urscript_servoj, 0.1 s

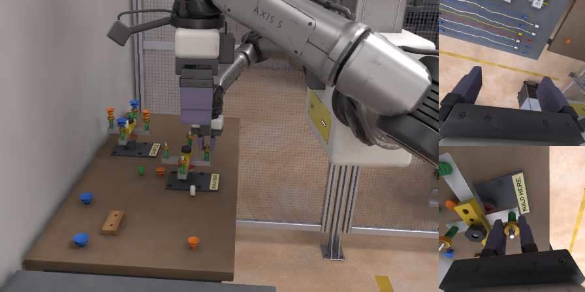R joints 73 73 -101 130 -111 73 161, 346 -330 983, 0 0 -100, -98 18 0, 24. L joints 154 72 -123 106 116 -112 34, 380 440 1387, 0 0 -100, 0 -100 0, 94. Torso joints 448. Base. Camera 379 1058 1592, -5 -92 -40, -100 4 4
servoj([1.2789, 1.2800, -1.7569, 2.2719, -1.9448, 1.2770, 2.8062]) # right
rq_move(189) # right
servoj([2.6791, 1.2539, -2.1434, 1.8553, 2.0169, -1.9556, 0.5934]) # left
rq_move(0) # left
set_torso([0.448])
set_base([0.000, 0.000, 0.0000])

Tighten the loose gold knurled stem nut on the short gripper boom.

servoj([1.2743, 1.2801, -1.7520, 2.2722, -1.9452, 1.2784, 2.8525]) # right
rq_move(148) # right
